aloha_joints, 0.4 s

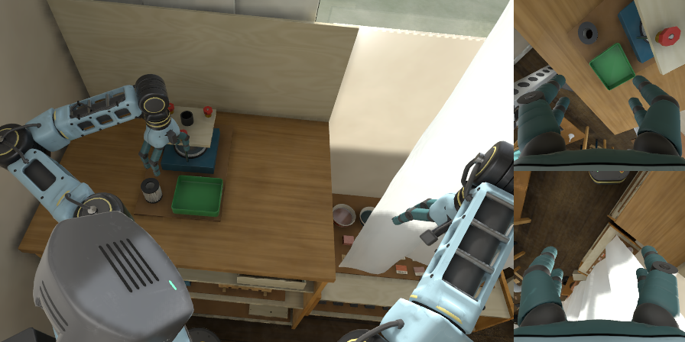R joints 131 -1 -135 31 -34 107 114, 559 -109 475, 0 0 -100, 0 100 0, 112, tips 19 -66 131, 19 66 131, -19 66 131, -19 -66 131. L joints 94 118 -79 131 99 -102 -145, 262 450 269, -1 -1 -100, 93 36 -1, 92, tips 19 53 131, 19 -54 131, -19 -54 131, -19 54 131. Torso joints 785. Base. Camera 137 -150 1052, 33 46 -82, 86 -51 5
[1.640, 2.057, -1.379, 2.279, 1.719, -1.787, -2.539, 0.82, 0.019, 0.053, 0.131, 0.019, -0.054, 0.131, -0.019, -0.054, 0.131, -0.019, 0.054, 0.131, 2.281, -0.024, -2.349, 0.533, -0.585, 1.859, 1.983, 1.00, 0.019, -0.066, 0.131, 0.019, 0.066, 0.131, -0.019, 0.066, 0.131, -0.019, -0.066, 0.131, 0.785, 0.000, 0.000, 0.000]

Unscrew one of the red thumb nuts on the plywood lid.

[1.567, 1.824, -1.411, 1.846, 1.614, -1.719, -2.798, 0.52, 0.019, 0.035, 0.131, 0.019, -0.037, 0.132, -0.019, -0.037, 0.132, -0.019, 0.037, 0.132, 2.284, -0.021, -2.348, 0.538, -0.585, 1.858, 1.983, 1.00, 0.019, -0.066, 0.131, 0.019, 0.066, 0.131, -0.019, 0.066, 0.131, -0.019, -0.066, 0.131, 0.785, 0.000, 0.000, 0.000]
